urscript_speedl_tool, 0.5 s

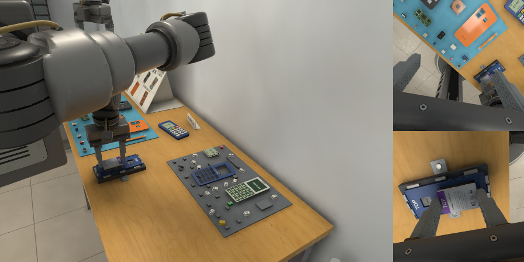R -228 487 637, -1 100 0, -86 0 -50, 55. L -312 212 878, 0 100 0, 89 0 -45, 110. Base. Camera 1384, 3 51 86, 100 -5 0

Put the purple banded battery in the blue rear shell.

speedl(in_tool([-0.001, 0.005, 0.017, -0.06, -0.09, -0.03]), a=5) # right
rq_move(144) # right
speedl(in_tool([0.000, 0.000, 0.000, 0.00, 0.00, 0.00]), a=5) # left
rq_move(0) # left
set_base([0.000, 0.000, 0.000])
